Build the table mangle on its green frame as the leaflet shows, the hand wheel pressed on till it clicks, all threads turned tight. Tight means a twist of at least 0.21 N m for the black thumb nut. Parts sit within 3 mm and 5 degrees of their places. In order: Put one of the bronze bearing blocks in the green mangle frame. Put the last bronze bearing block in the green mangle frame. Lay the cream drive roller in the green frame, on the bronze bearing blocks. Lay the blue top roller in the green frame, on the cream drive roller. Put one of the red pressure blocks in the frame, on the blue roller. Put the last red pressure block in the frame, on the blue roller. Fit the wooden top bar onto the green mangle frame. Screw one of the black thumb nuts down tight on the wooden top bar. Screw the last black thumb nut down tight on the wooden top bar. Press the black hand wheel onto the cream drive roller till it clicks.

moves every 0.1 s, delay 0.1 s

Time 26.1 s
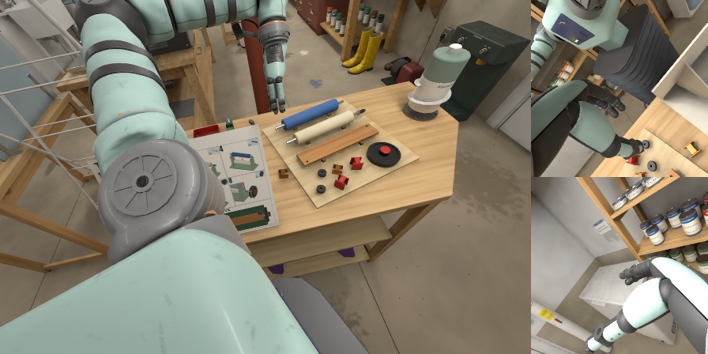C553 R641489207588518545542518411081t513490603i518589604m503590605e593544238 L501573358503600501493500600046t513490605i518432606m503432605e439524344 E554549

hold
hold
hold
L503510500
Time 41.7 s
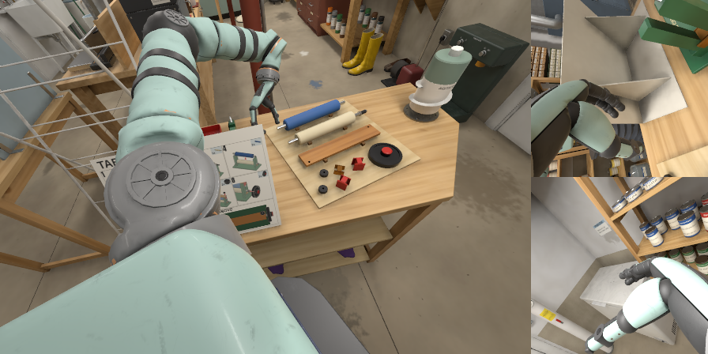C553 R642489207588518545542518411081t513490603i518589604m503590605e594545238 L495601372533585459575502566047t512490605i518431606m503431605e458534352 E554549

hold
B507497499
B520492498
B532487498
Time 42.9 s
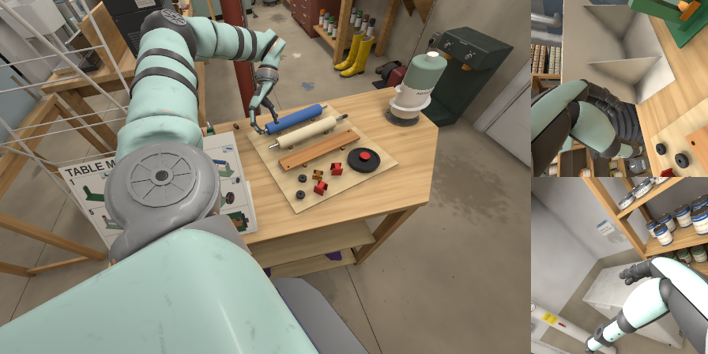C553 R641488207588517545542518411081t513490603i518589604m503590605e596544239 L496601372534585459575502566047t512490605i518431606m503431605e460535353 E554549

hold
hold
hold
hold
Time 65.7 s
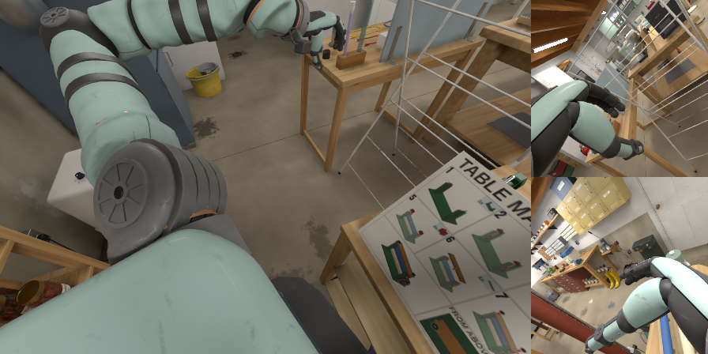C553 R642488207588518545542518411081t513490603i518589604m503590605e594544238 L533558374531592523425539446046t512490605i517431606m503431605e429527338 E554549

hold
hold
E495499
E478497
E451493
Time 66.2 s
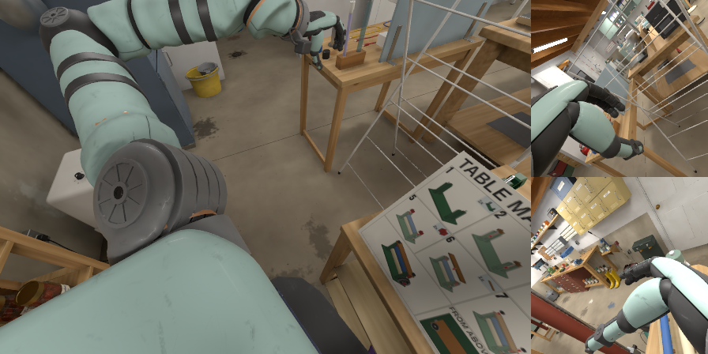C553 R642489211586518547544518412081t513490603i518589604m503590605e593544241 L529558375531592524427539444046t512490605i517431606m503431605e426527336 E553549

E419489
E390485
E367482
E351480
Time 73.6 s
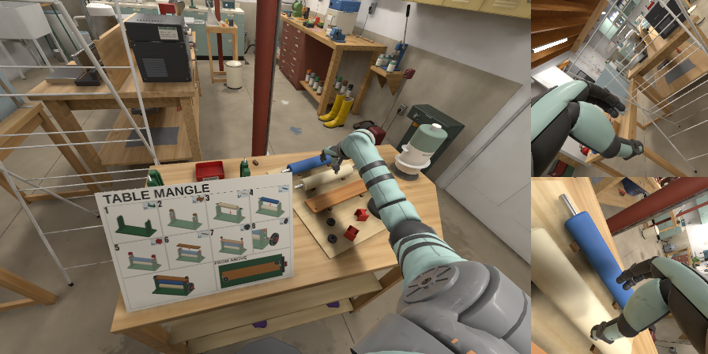C544 R576630402525596512455500589065t513501604i518578606m503578605e593599306 L363560270480592533547539421046t512490605i517431606m503431605e390529163 E469537

R503521499
R502518500
R502513500
R501510499
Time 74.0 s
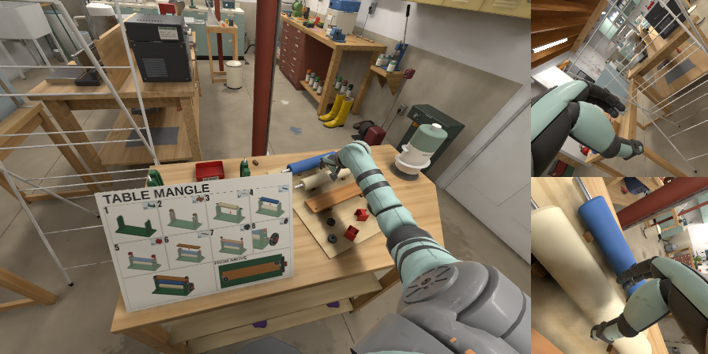C544 R577638402525596512455500589065t513501604i518578606m503578605e592601305 L363560270480592533547539421046t512490605i517431606m503431605e390529162 E469537

R501510499
hold
R500500499
hold
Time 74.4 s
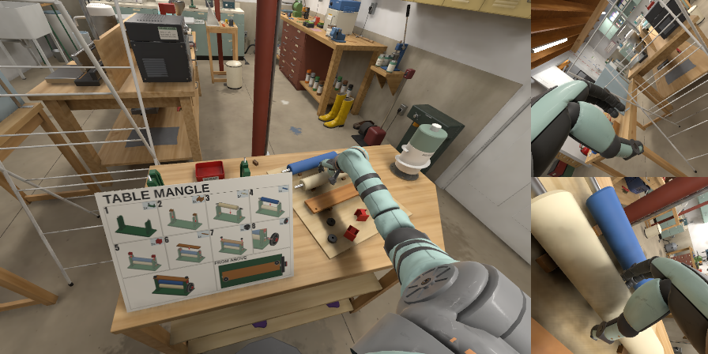C544 R577641402525596512455500589065t513501604i518578606m503578605e591602305 L363560270480592533547539421046t512490605i517431606m503431605e390529162 E469537

hold
Rt500504500i500498500m500497500
Rt500506500i500496500m500495500
Ri500496500m500495500
Rt500505500i500496500m500495500
Rt500505500i500496500m500495500
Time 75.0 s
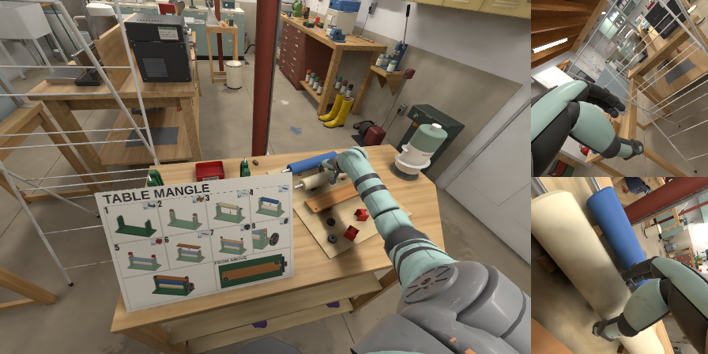C544 R577641402525596513455500589055t513506604i518575606m504574605e591602305 L363560270480592533547539421046t512490605i517431606m503431605e390529163 E469537

Rt500505500i500496500m500495500
Rt500505500i500496500m500495500
Rt499505500i500496500m500495500
Rt499499500i500495500m500499500
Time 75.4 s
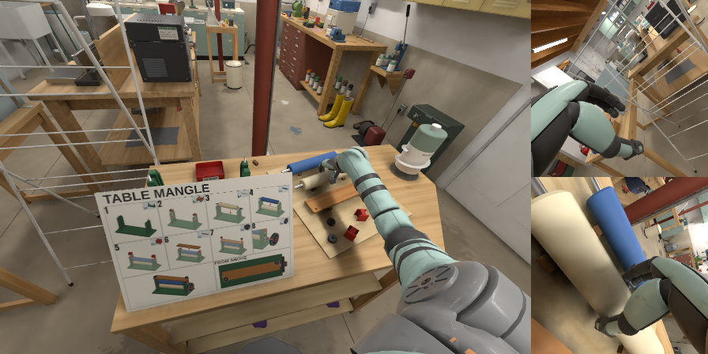C544 R577641402525596513455500589045t513510605i518568606m504568605e591602305 L363560270480592533547539421046t512490605i517431606m503431605e390529163 E469537

Ri500495500
Rt500501500i500500499
R501499499t501517498i500492499m500494499
Rt502531492i499481496m500489497
Rt504540486i499474493m500485496
R500496500i499474493
R500483500t503539486i499473492m500484496
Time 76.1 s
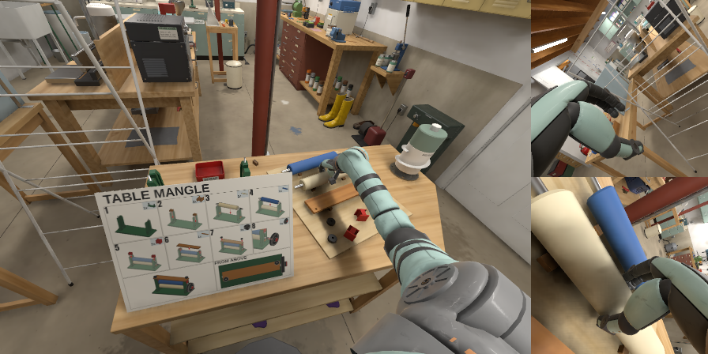C544 R577641402525596512455500589041t513513604i517566605m503567605e591602305 L363560270480592533547539421046t512490605i517431606m503431605e390529162 E469537

R500467499e503495504
R496456495m501484496
R491448489500500500500
R485448482499501499500
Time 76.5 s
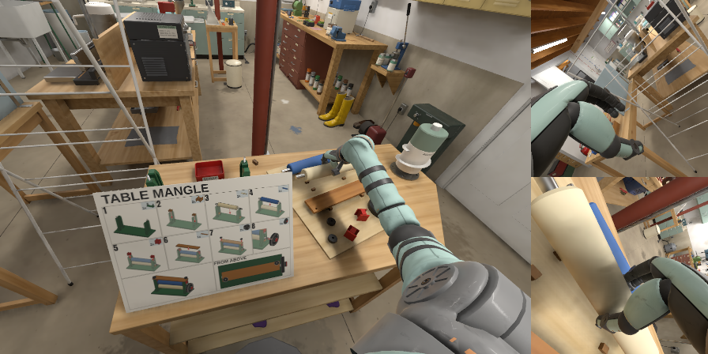C544 R576625399524596512455500589041t514513605i516566605m503566605e594599305 L363560269480592533547539421046t512490605i517431606m503431605e390529162 E469537

R479452477
R476456474498502500500
R475457472498502500500
R474457472498502499500
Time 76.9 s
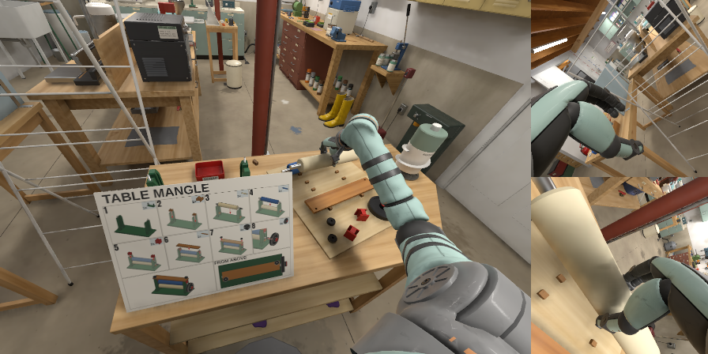C544 R566607389526596509457503590041t514513605i516566605m503566605e596596306 L363560269480592533547539421046t512490605i517431606m503431605e390529162 E469537

R474457472498502499500
R474457471498502500500t501540485
R474458471498501500500
R471459472498502499500e500470519
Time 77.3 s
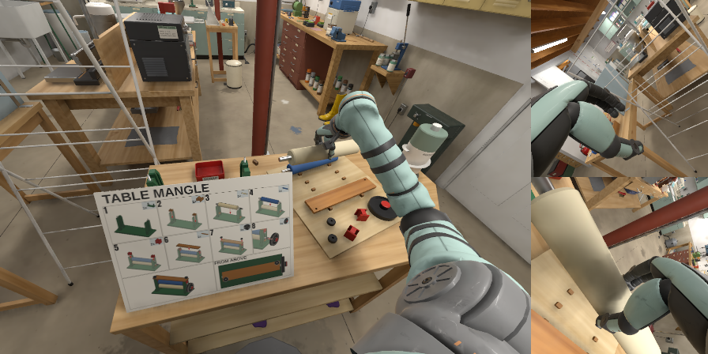C544 R555591377527596506459505591041t513513605i516566605m503566605e598587312 L363560269480592533547539421046t512490605i517431606m503431605e390529162 E469537

R468462472498502499500e500463520
R463467473497502500500e498455521
R459472474497503500500e490452523
R456478477497503499500
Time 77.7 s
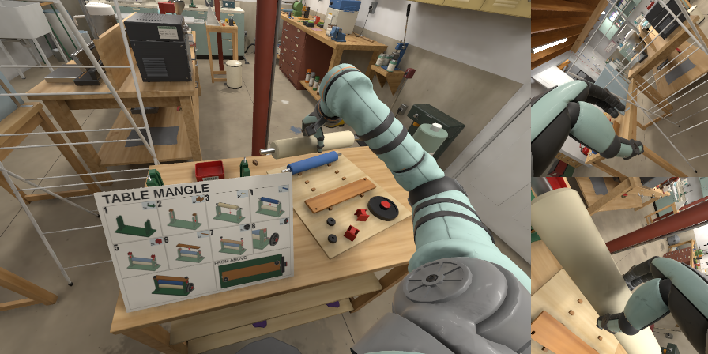C544 R539578366529596502463509592041t512513605i516566605m503566605e596569321 L363560269480592533547539421046t512490605i517431606m503431605e390529162 E469537

R453484479497503499500
R451490481497503500500
R449494482497503500500
R448495484497503500500e457474518
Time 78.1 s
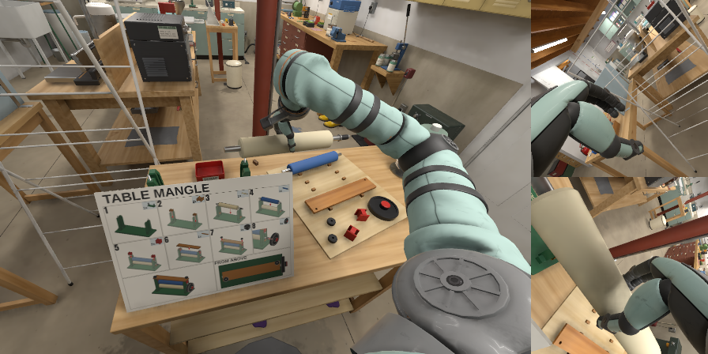C544 R515575357531595495468515594041t512513605i516566605m503566605e582554330 L363560269480592533547539421046t512490605i517431606m503431605e391529162 E469537

R448496486497503500500e453478515
R448500489497503500500e449487512
R448504495497502500500e448491508
R449508503498502500500e448500505
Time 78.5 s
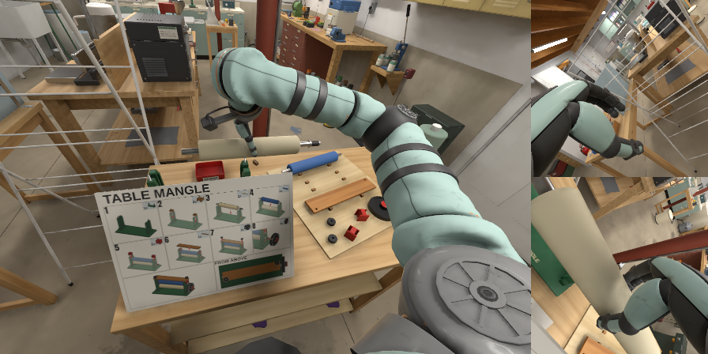C544 R495577354532594490472519594041t512513605i516566605m503566605e561547336 L363560269480592533547539421046t512490605i517431606m503431605e391529162 E469537

R451513509498502500500
R454517515498502500500
R456518519499502500500
R460520520500502500500
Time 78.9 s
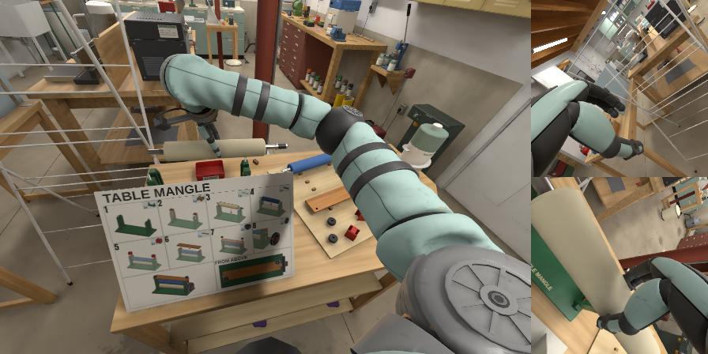C544 R474584360533593485476523594041t512513605i516566605m503566605e539552334 L363560269480592533547539421046t512490605i517431606m503431605e391529162 E469537

R464522519500501501500
R476523513500500501500
R488522506500500500500
R496513502
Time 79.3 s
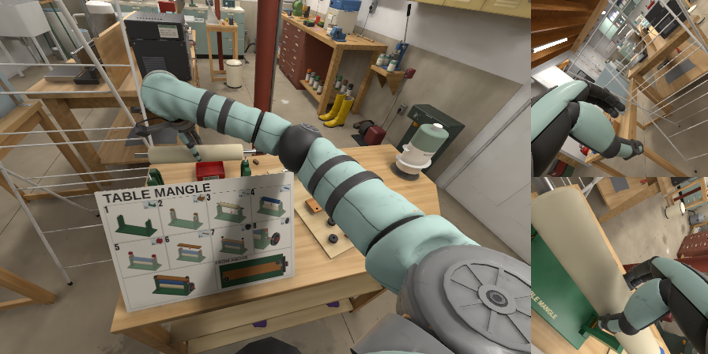C544 R463596366533593483478525594041t512513605i516566605m503567605e525559330 L364560269480592533547539421046t512490605i517431606m503431605e392529162 E469537

R500502500501500501500
hold
Rt501540485i501474493
hold
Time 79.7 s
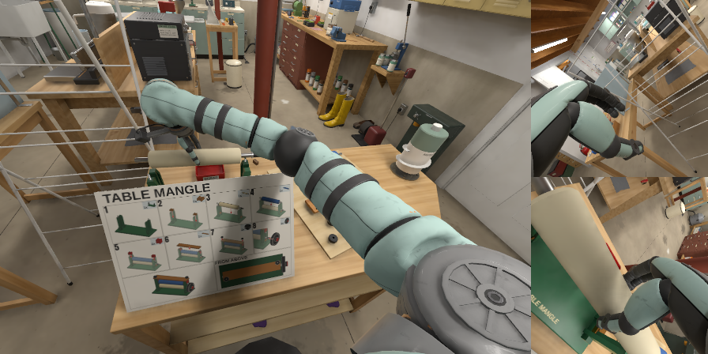C544 R462597367533593484477524594041t512513605i517566605m503567605e525560329 L364560269480592533547539421046t512490605i517431606m503431605e391529162 E469537

hold
R502496499
R503496499
Rt506539485m499483495
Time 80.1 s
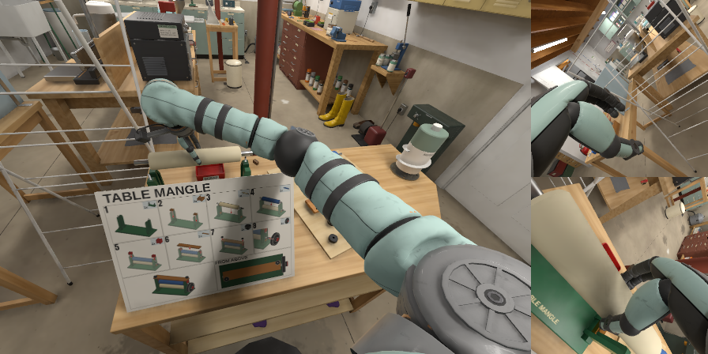C544 R462597367533593484477524594041t509513604i519565605m504568606e525560330 L364560269480592533547539421046t512490605i517431606m503431605e391529162 E469537

hold
hold
Re499494500
Re501481502
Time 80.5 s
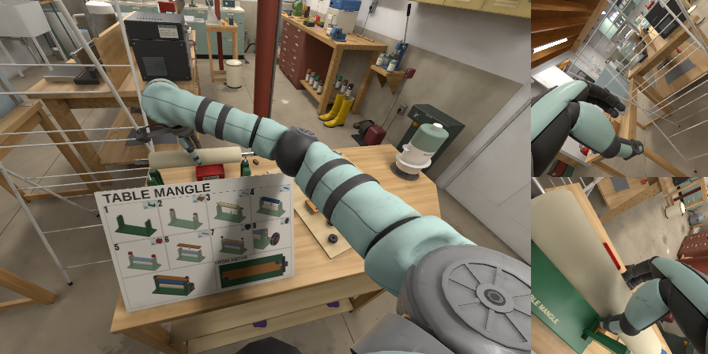C544 R462597367532593484477524594041t510513604i519565605m504567606e525559330 L364560269480592533547539421046t512490605i517431606m503431605e391529162 E469537

Rt507539485e503470502
Re500467501
Re498467499
R501496499e496468496
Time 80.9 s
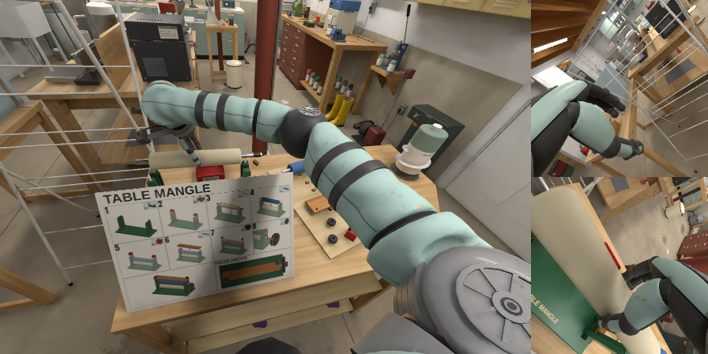C544 R462598366533593484477524594041t513513605i519566605m503567605e526546331 L363560269480592533547539421046t512490605i517431606m503431605e391529162 E469537

Re492470494
R501495499e492470491
Re489473490
R502495499e487474488
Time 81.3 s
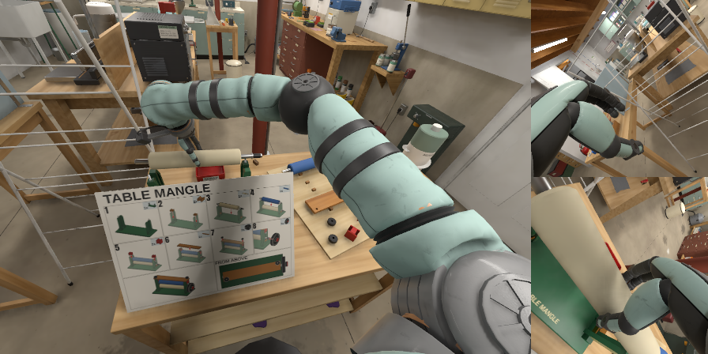C544 R462598366532593484477524594041t513513605i519566605m503567605e523532328 L363560269480592533547539421046t512490605i517431606m503431605e391529162 E469537

Re485476486
Re482478484
Re484484485 Le500495503
hold
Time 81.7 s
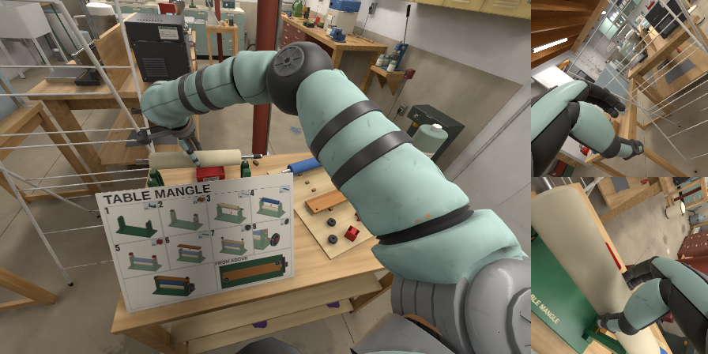C544 R462598367532593484477524594041t513513605i519566605m503567605e517522322 L363561269480592533548538421046t512490605i517431606m503431605e391528162 E469537

hold
hold
hold
R502498499
